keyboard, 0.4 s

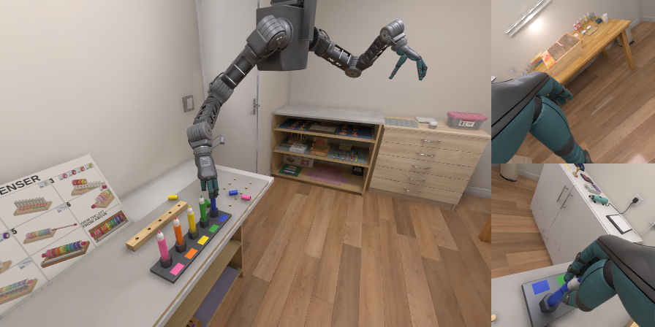R -127 442 681, 1 100 0, 26 0 -97, 13, tips 15 33 124, 24 61 126, 6 61 125, -10 41 60. L 755 93 1118, 0 100 0, -81 0 59, 96, tips 15 12 123, 21 -106 124, 4 -106 125, -13 -107 122. Base. Camera 570, -1 43 90, 100 1 0

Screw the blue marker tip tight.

R> a1 s1 e38 x13 ring 0 1 -3
